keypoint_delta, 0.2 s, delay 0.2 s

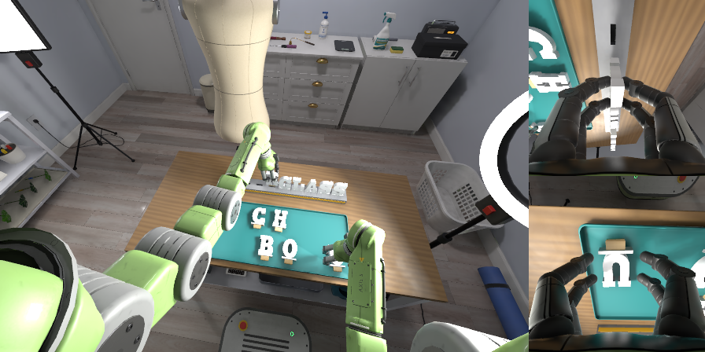R 270 795 230, 0 100 7, -100 0 9, 65, tips 18 -40 147, 18 41 147, -18 40 146, -18 -40 147. L 36 723 562, 25 97 6, 13 -9 99, 9, tips 18 11 145, 18 -14 145, -18 -14 145, -18 11 145. Base. Camera 838, 0 79 61, 100 0 0

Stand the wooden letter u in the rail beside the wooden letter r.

R501506501497499497506500497t500500500i500500500m500500500r500500500 L499502501500501488502499506t500470480i500543469m500543470r500457468 B500500500
